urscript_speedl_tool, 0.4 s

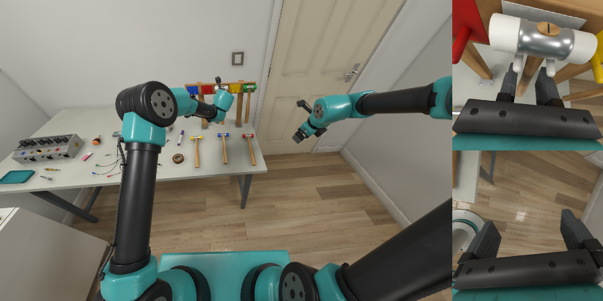R 352 440 509, 8 90 43, 81 -31 50, 94. L -25 450 808, -7 48 87, 100 0 9, 30. Camera 680, 0 74 67, 100 0 0

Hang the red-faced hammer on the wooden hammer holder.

speedl(in_tool([0.015, -0.009, 0.013, 0.00, 0.00, 0.05]), a=5) # right
rq_move(11) # right
speedl(in_tool([-0.010, -0.002, -0.023, 0.00, -0.02, 0.00]), a=5) # left
rq_move(136) # left
